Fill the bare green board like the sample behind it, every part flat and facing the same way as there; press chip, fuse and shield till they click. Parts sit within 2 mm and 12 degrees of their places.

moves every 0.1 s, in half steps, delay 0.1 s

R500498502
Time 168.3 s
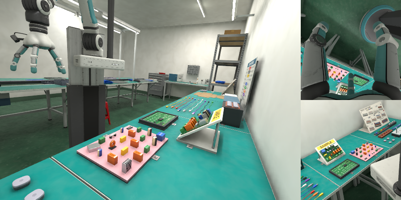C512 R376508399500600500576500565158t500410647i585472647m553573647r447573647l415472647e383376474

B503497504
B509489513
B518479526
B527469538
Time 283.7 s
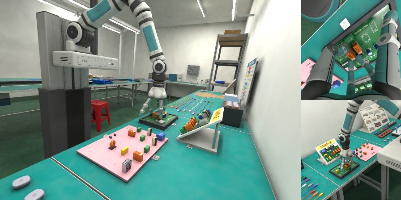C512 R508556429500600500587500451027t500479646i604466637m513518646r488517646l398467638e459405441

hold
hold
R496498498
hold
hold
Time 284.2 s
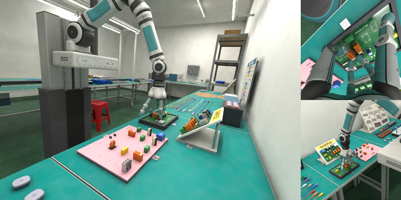C512 R508557429500600500587500451027t500479646i602467639m513518646r488517646l398467638e459405441

hold
R496502500498504498500
R494504499498508496500
R494504499498506498500
R498502500
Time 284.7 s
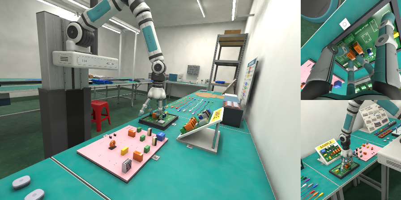C512 R507557429501600499586498448027t500479646i602467639m513518646r488517646l398467638e459405441

R498504500
R498504500
R498504500
R498504500
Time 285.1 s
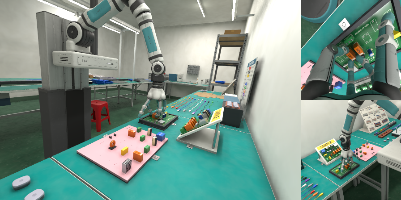C512 R507558429501600498585498447027t500479646i602467639m513518646r488517646l398467638e459406441

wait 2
Ri504499497m498499499r501500500
Rt500501500i501499499m499500500
Rt500499500i501500500m500501500r500501500
Rm501501500
Rt500499500r499501500
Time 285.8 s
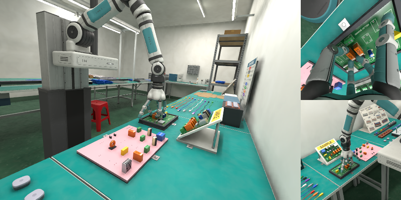C512 R507559429501600498585498447028t500479647i601467639m513518646r487518646l398467638e460406441

Rt500498500m501501500r499501500
Rt500497500i498500501m502503500r498503500
Rt500496500i499500501r498503500l499500500
Rt500496500i506498496r498503500l494498496
Ri509497493r498502500l492497494
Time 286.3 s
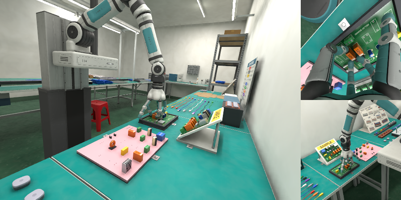C512 R508559429501600498585498447034t500476646i601467639m515520646r486520646l398467638e460406441

Ri509497492
R496496500
Rl496499496
Ri504499496
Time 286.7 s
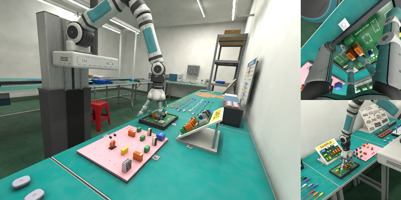C512 R507559429501600498585498447038t500473646i608465633m516521646r484522646l392465633e460406441

R498496500
R498488500i504499496l496499496
R498480500l496499496
R498480500
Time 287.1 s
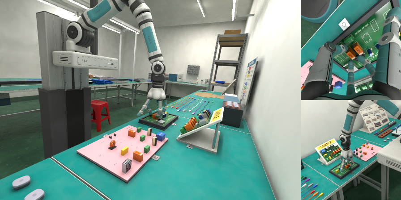C512 R508557429502600498585498447038t500473646i608465633m516521646r484522646l392465633e459405441

R498484500i506498494
R498490500
hold
Ri504498496
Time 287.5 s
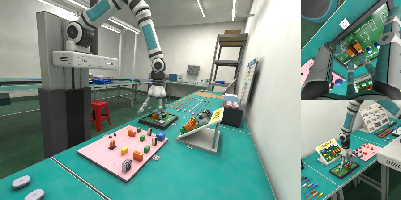C512 R508555429502600498585498447038t500473646i610465632m516521646r484522646l391465633e458403442

hold
R496498498t500501500i502499498r501499500l496498496
R496496498502500500500t500505500m498497500r503496500
R496494498504500502500
R493492489t500505500m498497501r503496500
R489490475t500504500m498497500r503496500
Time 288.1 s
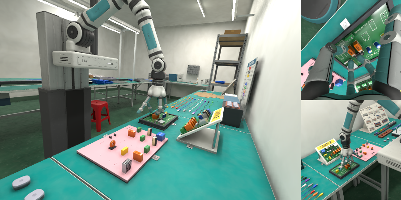C512 R507554429501600500585499447032t500476647i611464631m515520646r486519647l390464632e457403441

R479492453m497497500
R469496434500498500500t500503499i501500499m498498499r502498499l498499498
R463498419t500501500i502499498m499500500r501499500l497499497
R460498411500498500500i503499497m499499500l496499496
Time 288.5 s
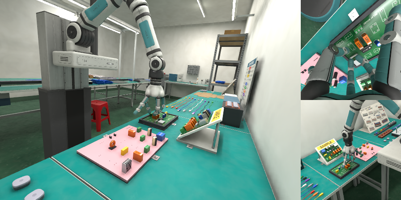C512 R503553419500600500585500448024t500480646i611464631m512517646r488516646l390464632e455402435

R460498409i503499497
R460500411498498500500
R463508417
R466514428500498500500
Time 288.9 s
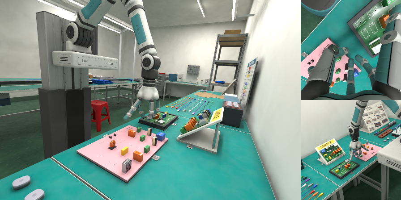C512 R495553400500600500586500449023t500481647i612464630m511516646r489516647l390464632e450402424

R474518447
R486516468
R493508487
R496500498
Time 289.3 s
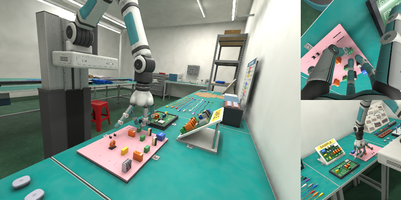C512 R490557387500600501587500450023t500481647i612464630m511516646r489516647l390464631e448406416

hold
R498498500
R498500500
R498510500
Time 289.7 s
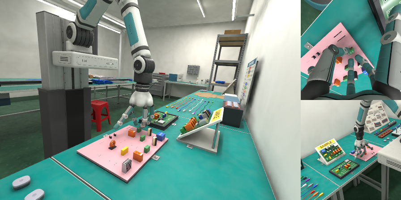C512 R489558387500600500587500450023t500481647i612464630m511516646r489516647l390464631e448406416

R498518500
R498518500500498500500
R498514500
R498508500
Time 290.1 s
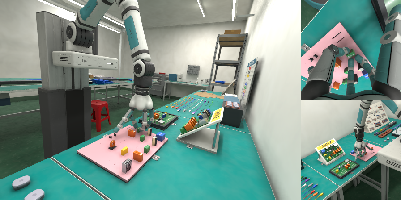C512 R489561387500600500587500451023t500481647i612464630m511516646r489516647l390464631e450408415

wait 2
Rt500502500i501500499m500499500r501499500l498499498
Rt500505500m498496500r503496500
hold
Rt500505500m497496500r503496500
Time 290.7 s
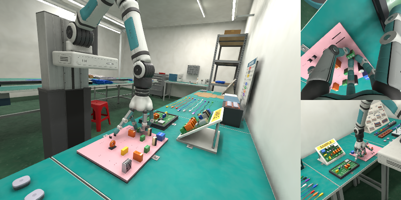C512 R489562387500600500587500451020t500482647i611464631m511515646r489515647l390464631e450409414

Rm497496500r502497500
Rt500502499m499499499r501498499
Rt500504497i499500501m498498498r502497497l501501501
Ri497501502m499498498l503501503
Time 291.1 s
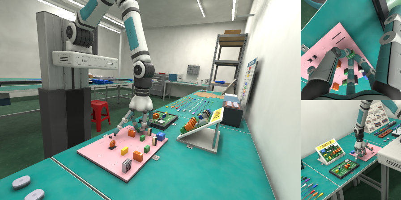C512 R489562387500600500587500451013t500486647i610464632m509512647r492512647l389464631e450409415

Rt500506498i496501503m498497499r503496498l504502504
Rt500505498i496501503r502496499l504501503
Ri494502505
R498496500i494502505m498496498
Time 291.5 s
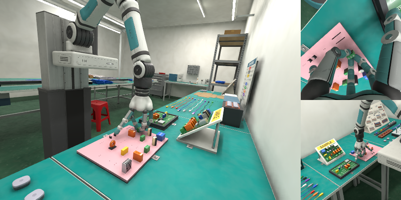C512 R489562387500600500587500451011t500487646i607465634m508512646r492512647l393466635e450409414

R498488500
R498476502i499500501l498499498
R499460510
R500454520i502499498m499497498l497499498
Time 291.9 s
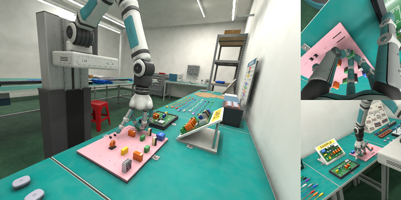C512 R489560387500600500587500451011t500487646i601467639m508511646r492511647l399467639e449407415

R504464539
R508480557
R508492569
R508496573
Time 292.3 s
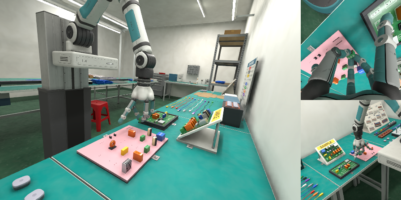C512 R491552395500600500587500451011t500487646i600467640m508511646r492511647l397466638e447401422

R508498575500500500500
R508502573
R508514569
R507526561
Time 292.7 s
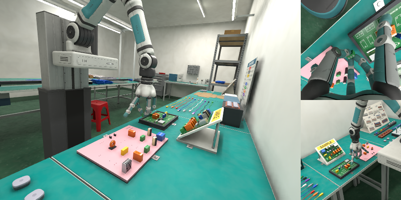C512 R493552412500600500587500451011t500487646i599467641m508511646r492511647l396466637e450399431

R505526545
R501518526
R499508512
Ri505499496m500496499r502495498
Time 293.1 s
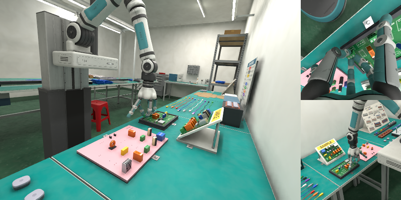C512 R494558422500600500587500451011t500487646i599467641m508511646r492511647l396466637e455402436

hold
hold
R496502498498500500500
R496504498496498498500
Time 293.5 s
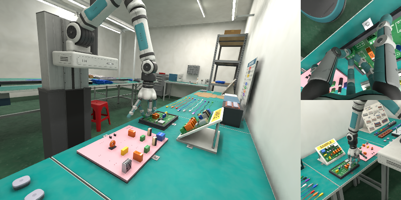C512 R494558423500600500587500451011t500487647i599468641m509511646r493511647l396466637e455402436

R496506500496498498500
R498504500498500500500
R498504500
hold
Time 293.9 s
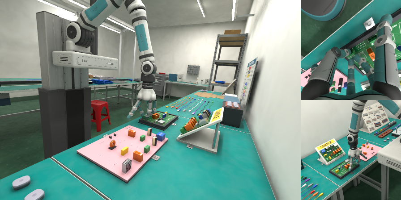C512 R494559423501600498587498451011t500487647i599468641m509511646r493511647l396466637e456403436

R496502498
R496504500
R498502500
hold
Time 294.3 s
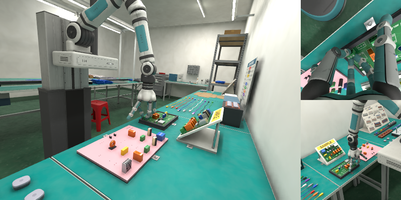C512 R494560422501600498587498451011t500487647i599468641m509511646r493511647l396466637e456404436

Rm499497498r501495497
hold
Rt500504498i504499497m499498499r500496498
Rt500501500i501499499m500499500r500499500
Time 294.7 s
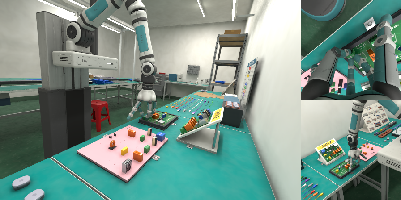C512 R494560423500600498587498451011t500487646i599468641m509511646r492511647l396466637e456404436

Rt500499500i501500500m501500500r500500501
Rm501500500r500501500
Rt500499500m501501500r500501500
Rt500499500m501501500r499501500
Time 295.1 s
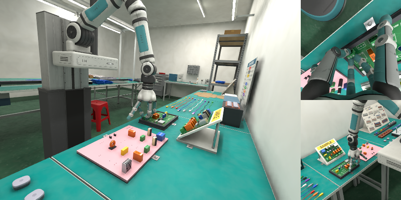C512 R494560422501600498587498451013t500486647i599468641m509512647r492512648l396466637e456404436

Rt500496500i499500501m503503500r498503500
Rt500495500i500499500
Rt500495500i499500501m502502500
Rt500496500i499500500r499501500
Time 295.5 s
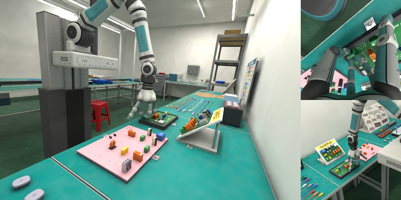C512 R494561422501600498587498451018t500483646i599468640m511514646r491514647l396466637e456404436

Ri500501500
Ri501500499
hold
Rt500500501
Rt500501501
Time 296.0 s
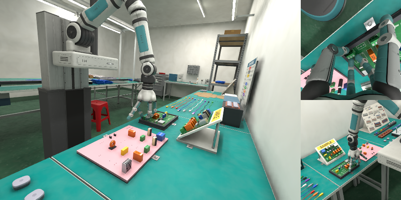C512 R494560423500600498587498451022t500480646i599468640m512515647r490515647l396466637e456404436

Rt500499501i504499497m500501500r498502500l498499498
R498488498502500500500i508497494l495498495
R498476496504500500500i511496492l495499496
R495462487504500500500t500500499i509497492m500501500
R495456473i506498494
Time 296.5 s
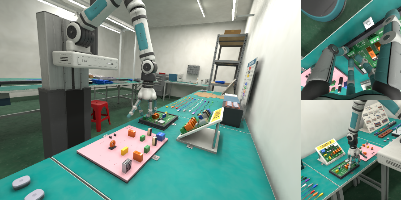C512 R494557422500600500587500451024t500479647i608465634m512516647r488517647l394465636e455402436

R494466447i503499497r500500499l496499496
R491480420t500501500l496499496
R489490404i506498494
R489496398i504499496l498499498
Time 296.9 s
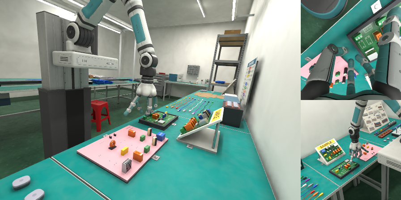C512 R493551408500600500587500451024t500480646i609465633m512516647r488516646l392465634e450398430

R488500396
R488498394i504499496
R490498396498502500500i504499496
R490498396
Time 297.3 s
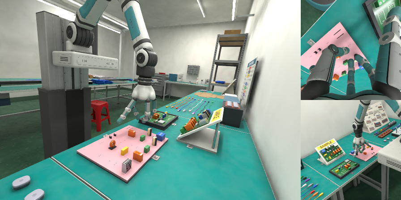C512 R491551385500600501587500451024t500480646i609465632m512516647r488517646l392465634e446402419

R490498396
R488498396l496499497
R488500396
R490498396
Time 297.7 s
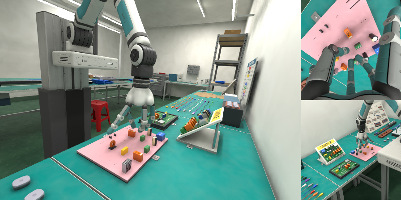C512 R489551362500600500587500451024t500480646i610465632m512516647r488517646l391465633e443408408

R490498396l497499497
R489500398
R491508404
R492516415
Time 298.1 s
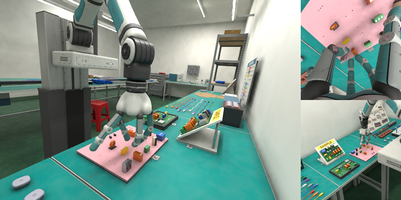C512 R487551339500600500587500451024t500480646i610465632m512516647r488517646l388464630e440417397

R493518439
R496516465
R498508486
hold
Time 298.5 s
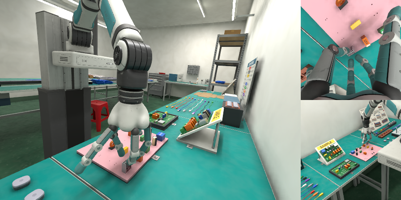C512 R486555327500600500587500451024t500480646i610465632m512516647r488517646l388464629e439428391

hold
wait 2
R500498502
R502498504
hold
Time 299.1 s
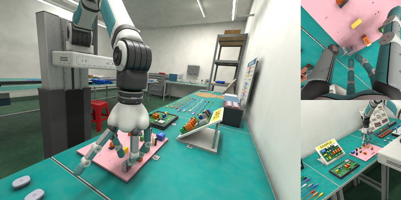C512 R486555326500600500587500451024t500480646i610465632m512516647r488517646l388464629e439428390

hold
hold
R498508502
R498520502
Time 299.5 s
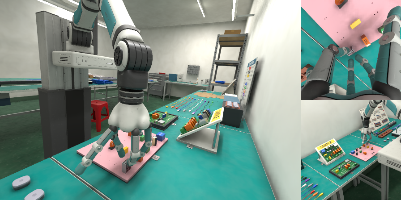C512 R486555327500600500587500451024t500480646i610465632m512516647r488517646l388464629e439428391

R500522502
R500516502
hold
hold
